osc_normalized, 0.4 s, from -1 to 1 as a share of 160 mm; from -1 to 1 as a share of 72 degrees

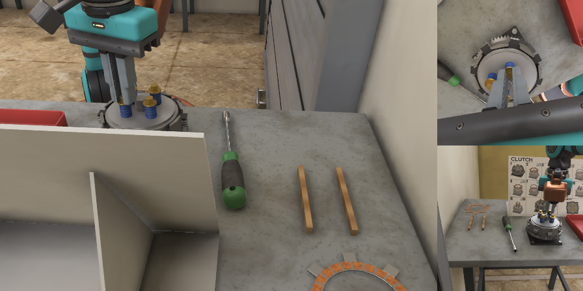R 576 163 112, 0 0 -100, -44 -90 0, 9. Camera 1064 285 391, -79 2 -61, 3 100 0

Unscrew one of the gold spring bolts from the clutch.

[0.000, -0.002, 0.019, 0.001, -0.003, -0.130, 0.60]
